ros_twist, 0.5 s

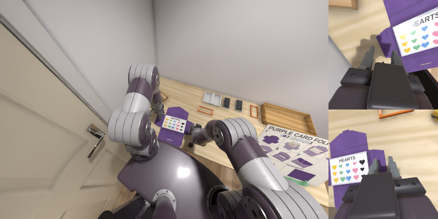R 390 41 834, 60 23 -77, 28 -96 -6, 30. L 322 315 852, 12 8 -99, -29 -95 -11, 50. Base. Camera -1 41 1580, 44 30 -84, 56 -83 0

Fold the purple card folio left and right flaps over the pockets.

right_twist: {linear: {x: 0.000, y: 0.006, z: -0.036}, angular: {x: 0.00, y: 0.00, z: 0.00}}
right_gripper: {position: 0.030}
left_twist: {linear: {x: -0.016, y: -0.003, z: -0.074}, angular: {x: -0.32, y: 0.15, z: 1.08}}
left_gripper: {position: 0.050}
cmd_vel: {linear: {x: 0.000, y: 0.000}, angular: {z: 0.000}}
